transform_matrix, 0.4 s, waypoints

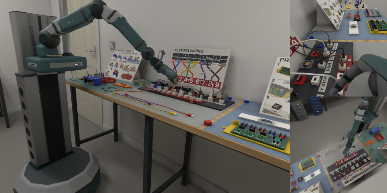R 675 419 92, 5 68 -73, 93 -29 -21, 0, tips 9 42 122, 19 49 124, 6 44 73. Base. Camera 1158 -530 297, -57 77 -27, 80 60 3
matrix: 0.353 0.934 0.052 0.675 0.671 -0.292 0.681 0.419 0.651 -0.206 -0.730 0.092; gripper: 0.000; thumb: 0.009 0.042 0.122; index: 0.019 0.049 0.124; middle: 0.006 0.044 0.073
base: 0.000 0.000 0.000

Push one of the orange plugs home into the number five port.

matrix: 0.023 0.998 -0.064 0.667 0.903 0.007 0.429 0.421 0.429 -0.068 -0.901 0.089; gripper: 0.012; thumb: 0.014 0.028 0.124; index: 0.017 0.066 0.126; middle: 0.006 0.044 0.074
